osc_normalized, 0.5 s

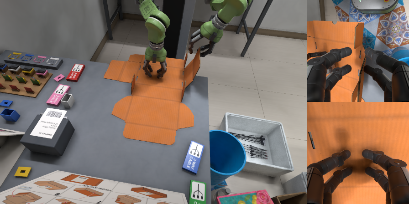R 523 -31 17, 1 0 -100, -1 100 0, 19, tips 18 -20 147, 18 15 146, -18 21 146, -18 -19 146. L 449 145 121, -7 -38 -92, -4 92 -38, 22, tips 18 19 147, 18 -19 146, -18 -19 147, -18 19 146. Base. Camera 1183 46 634, -61 -7 -79, -16 99 3

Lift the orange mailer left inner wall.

[0.000, -0.003, 0.000, 0.000, 0.000, 0.000, 0.61, 0.000, 0.000, 0.000, 0.000, 0.029, 0.002, 0.000, -0.007, 0.002, 0.000, -0.006, 0.001, -0.003, 0.184, 0.033, -0.006, 0.004, 0.003, 0.65, 0.000, 0.000, 0.000, 0.000, 0.000, 0.000, 0.000, 0.000, 0.000, 0.000, 0.000, 0.000, 0.000, 0.000, 0.000]
